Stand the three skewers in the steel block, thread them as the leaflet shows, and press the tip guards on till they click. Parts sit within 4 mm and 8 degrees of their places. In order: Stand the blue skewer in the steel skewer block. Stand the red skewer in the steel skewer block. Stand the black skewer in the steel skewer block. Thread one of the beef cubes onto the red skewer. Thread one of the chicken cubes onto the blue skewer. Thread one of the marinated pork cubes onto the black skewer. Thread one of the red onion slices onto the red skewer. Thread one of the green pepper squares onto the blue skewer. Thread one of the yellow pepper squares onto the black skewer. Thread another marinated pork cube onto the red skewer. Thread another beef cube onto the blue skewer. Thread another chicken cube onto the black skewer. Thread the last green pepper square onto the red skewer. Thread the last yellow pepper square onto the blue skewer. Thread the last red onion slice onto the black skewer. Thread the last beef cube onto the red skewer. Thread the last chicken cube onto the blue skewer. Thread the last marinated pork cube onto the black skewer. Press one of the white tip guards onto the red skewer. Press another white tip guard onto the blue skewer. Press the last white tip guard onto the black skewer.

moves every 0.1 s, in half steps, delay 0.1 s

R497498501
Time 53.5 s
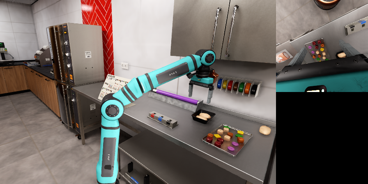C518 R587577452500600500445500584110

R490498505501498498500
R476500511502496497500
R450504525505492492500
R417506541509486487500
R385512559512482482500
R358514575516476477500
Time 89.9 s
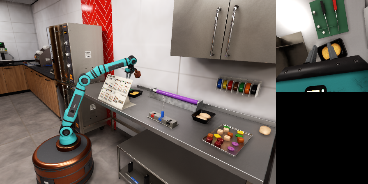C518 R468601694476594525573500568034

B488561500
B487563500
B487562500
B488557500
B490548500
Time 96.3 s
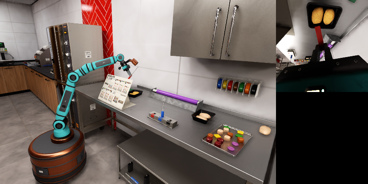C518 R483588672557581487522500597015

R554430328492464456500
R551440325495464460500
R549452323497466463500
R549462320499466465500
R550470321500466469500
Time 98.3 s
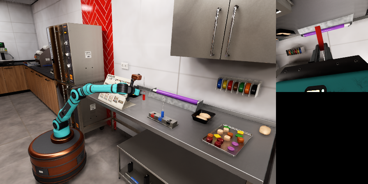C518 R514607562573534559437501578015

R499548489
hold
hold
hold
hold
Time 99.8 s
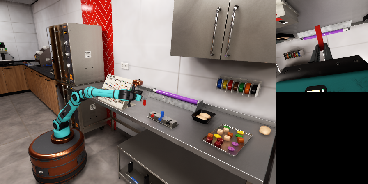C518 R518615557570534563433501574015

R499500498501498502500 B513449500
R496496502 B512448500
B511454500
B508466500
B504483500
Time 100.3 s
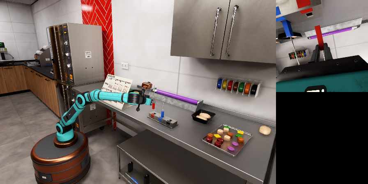C518 R536616540569534564432500574015

hold
hold
hold
hold
hold
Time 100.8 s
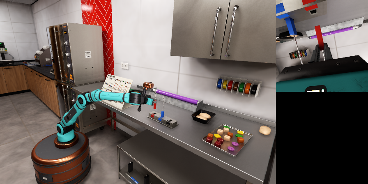C518 R537616540569534564432500574015

hold
R498510501
R500524500
R502538499
R500542500
R498530501
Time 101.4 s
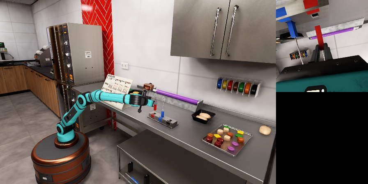C518 R537620540569534564432500574015

hold
hold
hold
hold
hold
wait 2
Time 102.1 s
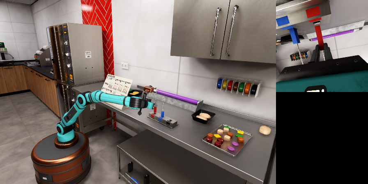C518 R537623540569534564432500574015

R496504500
R496510500
R496518500
R496522500
R496528500
R496532500
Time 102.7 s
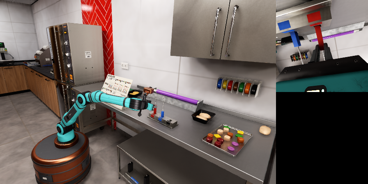C518 R537626540569534564432500574015

R498534501
R498530501
R498520501
hold
hold
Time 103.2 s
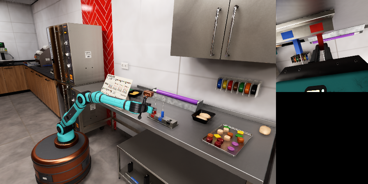C518 R537632540569534564432500574015

hold
hold
R496498502499500498519
hold
hold
hold
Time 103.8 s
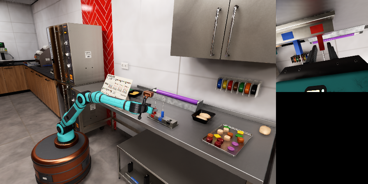C518 R537632540569534563432501574034

R490494494
R481490485
R468482471499500503500
R457470463493500508500
R456454462485500519500
R465438471472500530500
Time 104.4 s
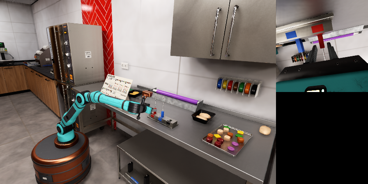C518 R534631536569535563432500574034

R474432480467500537500
R484440486468502534500
R489456492477502525500
hold
R495486498494500506500
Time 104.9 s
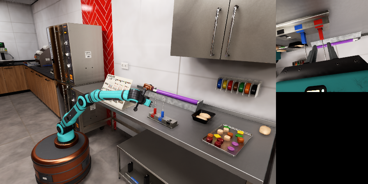C518 R529621532560558555432500574034

hold
hold
hold
hold
B499503500
B497513500
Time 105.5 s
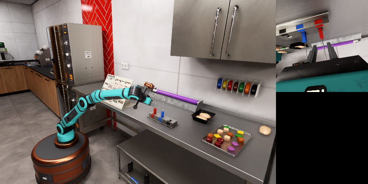C518 R529620532558561553432500574034

R495494503 B494527500
B491542500
B488553499
B487561499
B486564499
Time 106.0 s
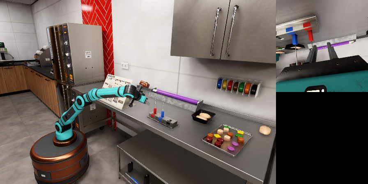C518 R518619542558561553432500574034

B486563500
B487557500
B489548500
B492536500
B495522500
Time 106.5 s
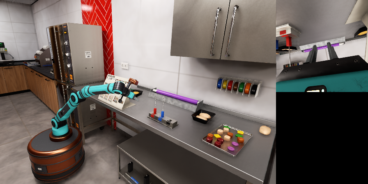C518 R496619563559561553433500574034

hold
hold
hold
hold
hold
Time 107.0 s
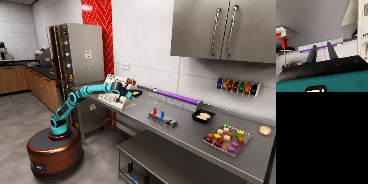C518 R493620566558561553433500574034

hold
hold
R494484506500506500500
R494466513500514500500
R490432527500528500500
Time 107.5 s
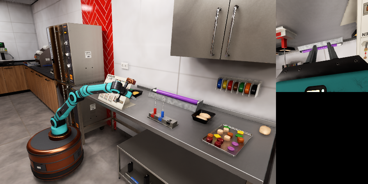C518 R493618567559561552434500575034

R484400540498544501500
R479370556497558502500
R474352573496570505500
R470350594495576507500
R465358609496578510500
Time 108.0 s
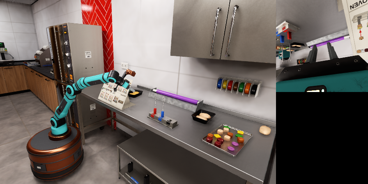C518 R490597577571564529464499593034

R461374625496574512500
R458390639497572515500
R456410653498566517500
R454430665499562519500
R452452673502556523500
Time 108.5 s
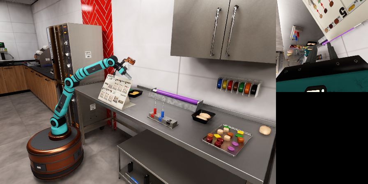C518 R483578603570572495508499600034

R452470678503550525500
R451488681507546527500
R450502684509542528500
R449516685511540532500
R447530684513536533500
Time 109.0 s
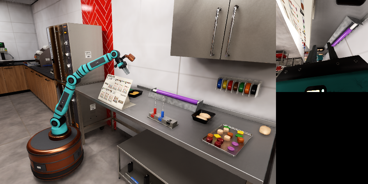C518 R474576636552583480537499593034

R446546683516532536500
R445560681519528537500
R443572677521524538500
R445586674525522540500
R446598667528518541500
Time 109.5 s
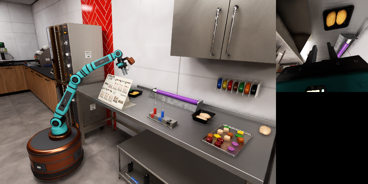C518 R465587669529594482554500584034

R446608662529514542500
R444612659531512540500
R445614658531510540500
R445616657533510540500
R444616657533510540500
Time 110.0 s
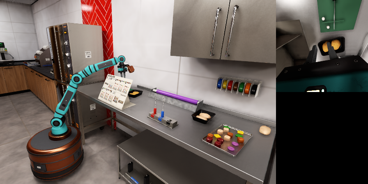C518 R456608699503600498562500578034

R447616657533510540500
R448612656534512537500
R453608642531510534500
R459600621528510529500
R471584586522506521500
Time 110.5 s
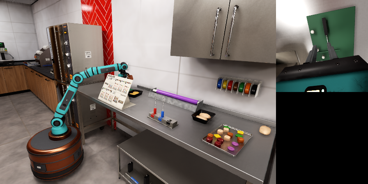C518 R447629727480597517567501574034

R482566551
R491542524
hold
hold
hold
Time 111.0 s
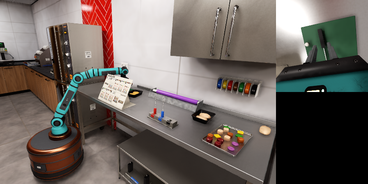C518 R445638733475594523568500573034

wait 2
R497506500
R497516500
R499536502
R499548502
R499550502
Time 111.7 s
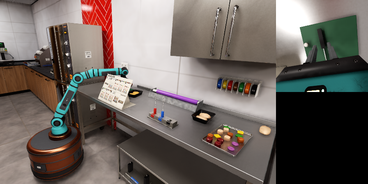C518 R445641733476594524568499573034

R497540500
R497524500
hold
hold
hold
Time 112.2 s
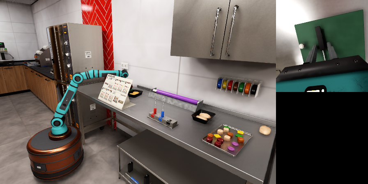C518 R445648733475594524568500573034

R497498500500500500466
hold
hold
hold
hold
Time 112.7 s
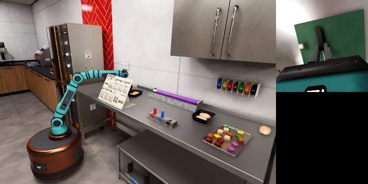C518 R445648733475594524568500573015

hold
R497484500
R498464496498498499500
R502430481492494494500
R507400459486490486500
R517376426478482474500
R525364398469476463500
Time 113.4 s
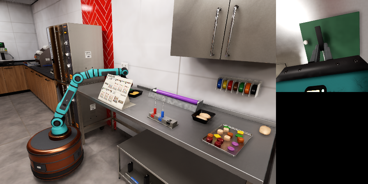C518 R446636728480596518565500576015

R533356377466472454500
R537352368463470450500
R539350366465470446500
R540350365466470443500
R540348367469468442500
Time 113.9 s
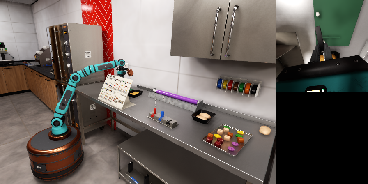C518 R453610705509599496550499587015

R541348366469468440500
R540350365472468440500
R541354361475468439500
R540360353478468440500
R540370346481468441500
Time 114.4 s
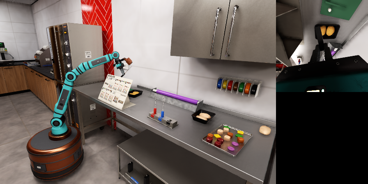C518 R462583680547587486531499595015

R540386338485470441500
R538402332487470445500
R537420325491470448500
R534436318492472451500
R533456315496472457500
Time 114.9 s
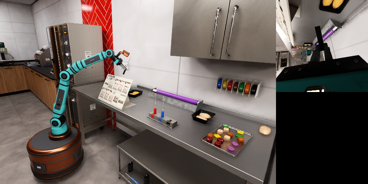C518 R469567653573568491513500599015

R530472312497474461500
R530490312498474465500
R528506312499472466500
R526528319502470471500
R526548325502466473500
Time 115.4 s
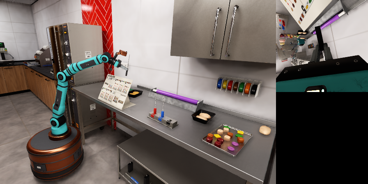C518 R476564615588547507492500600015

R525570338504460477500
R521590349503456481500
R520612366504452486500
R516630381503450488500
R515646398503446492500
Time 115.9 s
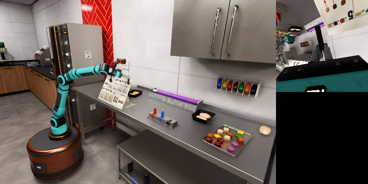C518 R480579589588537529469500595015

R509656413502446494500
R508656426501448499500
R505644439502452499500
R502614456501462502500
R500582468501472502500
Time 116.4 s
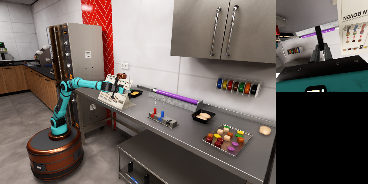C518 R483610572574534558438501579015

R497546483
R497522495500490500500
R497508499
hold
hold
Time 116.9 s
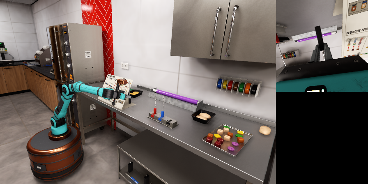C518 R483616570569534564432500574015

hold
hold
B501495500
B503487500
B505477500
B507468500
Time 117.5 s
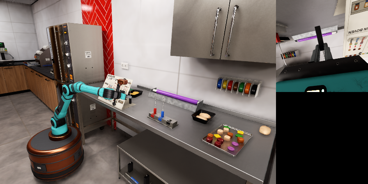C518 R486616567569534564432500574015

B508459500
B510450501
B512443501
B513438500
B514434500
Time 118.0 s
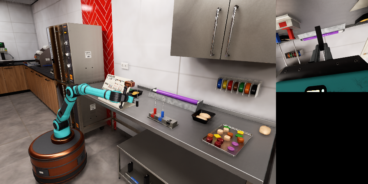C518 R504616549569534564432500573015

B514431500
B515429500
B515429500
B514430500
B513433501
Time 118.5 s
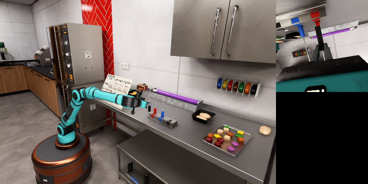C518 R527616527569534564432500573015

B513437500
B512443500
B511450500
B508459501
B507467500
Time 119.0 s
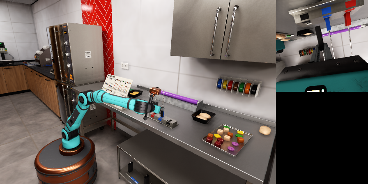C518 R549616505569534564432500573015

B505477500
B503486500
hold
hold
hold
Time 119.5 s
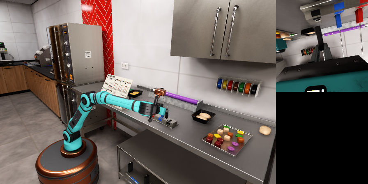C518 R553616501569534564432500573015

hold
hold
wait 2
R504498507
R514500515
R532504533
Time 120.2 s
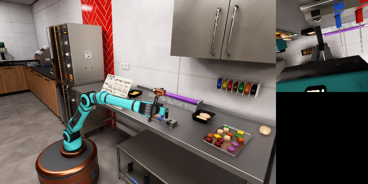C518 R554616501569534564432500573015

R548508548
R552516550
R544524545500502500500
R530528530
R513528518
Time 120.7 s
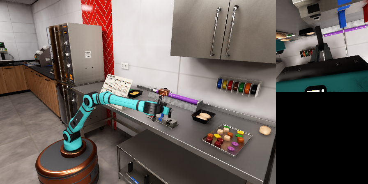C518 R562619508569534564432500573015

R504520507
hold
hold
hold
hold
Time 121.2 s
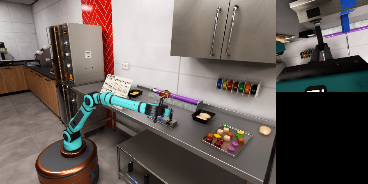C518 R564623510569534563433500574015

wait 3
R497502504
R497508504
R499516503
R499522503
R498528501
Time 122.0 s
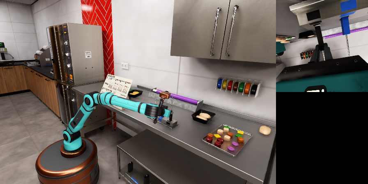C518 R564625510569534563433500574015

R498532501
R496534502
R496530502
R496520502
hold
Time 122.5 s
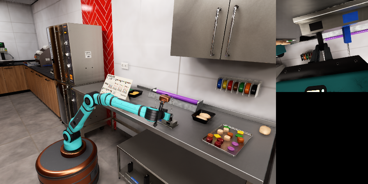C518 R564631510569534563433500574015

R497502499
hold
hold
hold
R496496502499500498531
hold
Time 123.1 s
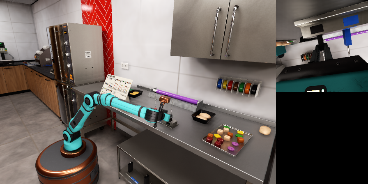C518 R564632510569534563433500574017

hold
hold
R495496498
R487492491
R471486483500498500500
R438476475497496504500
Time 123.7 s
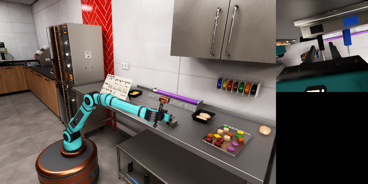C518 R564632510570534563433501574046

R405470476495490507500
R372470503487480513500
R350476544480470519500
R343484584473462523500
R339490611469458524500
